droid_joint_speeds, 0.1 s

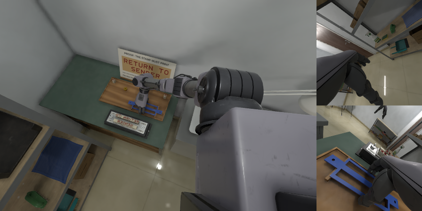R joints 5 32 53 75 -74 -113, 313 -451 808, 1 1 -100, 21 98 1, 71, tips 15 1 124, 24 86 125, 5 89 125, -11 40 66, -27 38 60. L joints -34 4 123 146 57 -149, 276 281 933, -1 34 -94, -92 -37 -12, 96, tips 15 12 123, 26 -105 124, 5 -106 125, -16 -106 122, -40 -102 103. Torso joints 661. Base. Head -83 66. Camera 167 -59 1751, 5 -40 -91, -99 -12 0

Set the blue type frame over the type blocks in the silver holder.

[-0.14, 0.08, 0.29, 0.06, -0.03, 0.17, 0.43, 0.000, 0.061, 0.005, -0.001, 0.011, 0.000, 0.000, -0.037, 0.000, 0.000, 0.000, -0.010, 0.000, 0.000, -0.018, 0.00, -0.01, 0.00, 0.00, -0.01, 0.00, 0.00, 0.000, 0.000, 0.000, 0.000, 0.000, 0.000, 0.000, 0.000, 0.000, 0.000, 0.000, 0.000, 0.000, 0.000, 0.000, 0.001, 0.000, 0.000, 0.00, 0.00, 0.00]
